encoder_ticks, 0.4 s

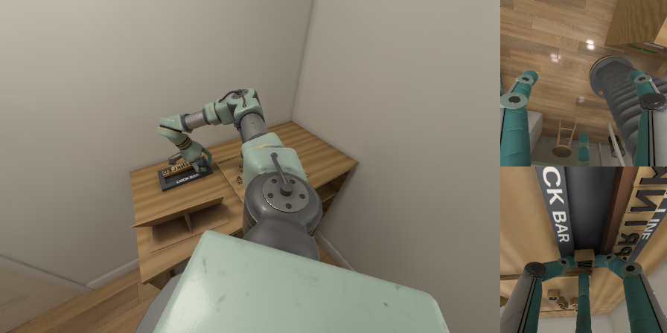R joints 94 70 -113 87 -134 107 -120, 407 -572 888, -22 -28 -93, 28 -93 22, 28, tips 0 -23 146, 22 13 147, -15 9 145. L joints 103 39 -82 115 -118 124 -55, 423 161 1088, 0 0 -100, 0 -100 0, 142, tips 0 82 147, 71 -41 147, -71 -41 147. Torso joints 376. Base. Head -74 43. Camera 48 -81 1416, 20 -70 -68, -96 -27 0
3120,2843,764,3039,525,3266,680,28,0,-23,146,22,13,147,-15,9,145,3218,2490,1112,3358,711,3460,1423,142,0,82,147,71,-41,147,-71,-41,147,376,0,0,2048,1205,2538

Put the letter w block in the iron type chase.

3128,2845,762,3045,521,3274,678,37,0,-27,147,26,15,146,-19,11,145,3218,2490,1112,3358,711,3460,1422,142,0,82,147,71,-41,147,-71,-41,147,376,0,0,2048,1206,2538
